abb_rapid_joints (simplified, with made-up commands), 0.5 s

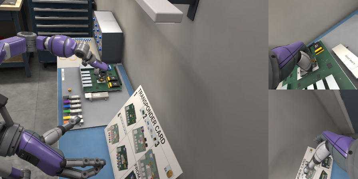R joints 38 75 41 139 -114 95 -42, 420 -356 414, 86 43 -26, 35 -89 -30, 96, tips 15 -12 123, 21 106 124, 4 106 125, -13 107 122. L joints 81 67 -60 95 59 -58 31, 566 366 54, -1 1 -100, -100 -3 1, 0, tips 15 -38 122, 16 -61 124, 6 -44 69, -10 -40 61. Torso joints 439. Base. Camera 397 -669 815, 28 74 -61, 96 -26 11
T_ROB_R: MoveAbsJ [38.4,74.9,41.0,138.8,-114.4,95.1,-42.4], v10, fine, tool0;
T_ROB_R: g_MoveTo 96.0;
T_ROB_R: Set_thumb [15.0,-12.0,123.1];
T_ROB_R: Set_index [21.1,105.7,124.2];
T_ROB_R: Set_middle [3.9,106.3,125.3];
T_ROB_R: Set_ring [-12.5,106.7,121.6];
T_ROB_L: MoveAbsJ [81.4,67.3,-59.5,95.2,59.3,-57.9,31.2], v10, fine, tool0;
T_ROB_L: g_MoveTo 0.0;
T_ROB_L: Set_thumb [15.3,-38.0,122.3];
T_ROB_L: Set_index [15.7,-60.6,123.7];
T_ROB_L: Set_middle [6.5,-43.6,69.2];
T_ROB_L: Set_ring [-10.0,-40.3,61.1];
Set_torso [438.7];
Set_base [0.0,0.0,0.0];

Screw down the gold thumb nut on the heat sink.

T_ROB_R: MoveAbsJ [38.4,74.8,41.0,138.8,-114.4,95.2,-42.4], v10, fine, tool0;
T_ROB_L: MoveAbsJ [83.6,62.6,-56.1,74.9,97.8,-61.5,-39.7], v200, fine, tool0;
T_ROB_L: Set_thumb [19.5,-68.6,106.4];
T_ROB_L: Set_index [22.8,-26.4,105.7];
T_ROB_L: Set_middle [6.6,-43.7,63.4];
T_ROB_L: Set_ring [-10.0,-41.5,56.7];
Set_base [0.1,0.0,0.0];
